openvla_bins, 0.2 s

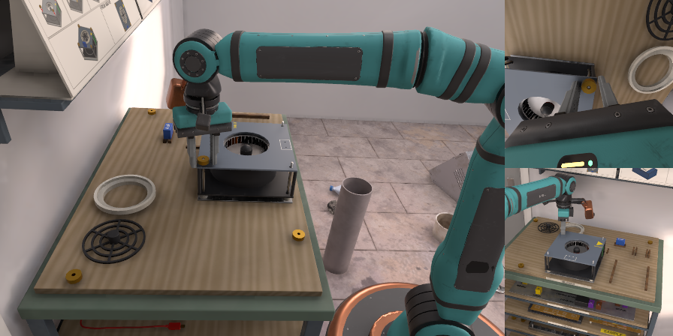R -106 -18 798, -5 83 55, -93 16 -33, 34. Camera 560, 7 -83 -56

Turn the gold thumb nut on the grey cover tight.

128 127 129 134 59 83 80
